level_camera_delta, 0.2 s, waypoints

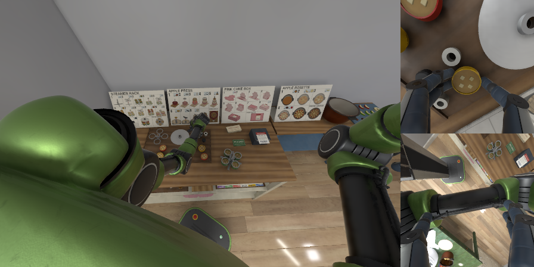R 300 205 17, 0 100 0, 54 0 84, 126, tips 0 -75 146, 12 74 147, -12 74 147. L -36 875 628, 0 100 0, -72 0 69, 46, tips 0 31 146, 12 -31 147, -12 -31 147. Base. Head 33 54. Camera 1706, 0 81 59, 100 0 0

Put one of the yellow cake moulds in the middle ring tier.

R500500500 L500501500500501500484t500488497i500511498m500510498 B500500499
